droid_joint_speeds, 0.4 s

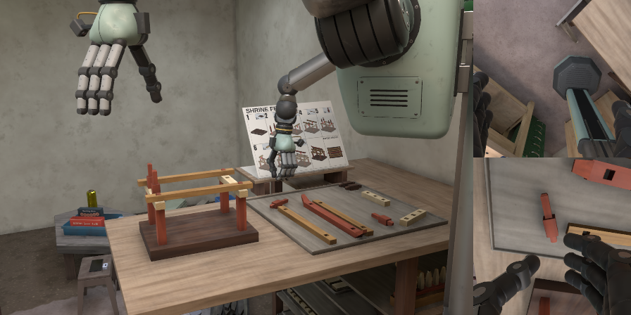R joints 91 67 -122 80 -53 13 -50, 501 -502 126, 7 15 -99, -91 42 0, 25, tips 0 -22 145, 23 21 147, 0 20 147, -23 20 147. L joints -15 138 28 121 -67 41 -121, 429 315 485, 0 0 -100, 0 -100 0, 126, tips 0 76 145, 23 -74 147, 0 -74 147, -23 -74 147. Torso joints 926. Base. Camera -62 863 559, 46 -86 -24, -89 -46 -3

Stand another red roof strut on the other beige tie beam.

[-0.30, -0.14, 0.07, -0.30, 0.10, 0.05, -0.33, 0.80, 0.000, 0.000, 0.000, 0.000, 0.000, 0.000, 0.000, 0.000, 0.000, 0.000, 0.000, 0.000, 0.00, 0.00, 0.00, 0.01, 0.00, -0.01, 0.00, 0.00, 0.000, 0.000, 0.000, 0.000, 0.000, 0.000, 0.000, 0.000, 0.000, 0.000, 0.000, 0.000, 0.003, 0.000, 0.000, 0.000]
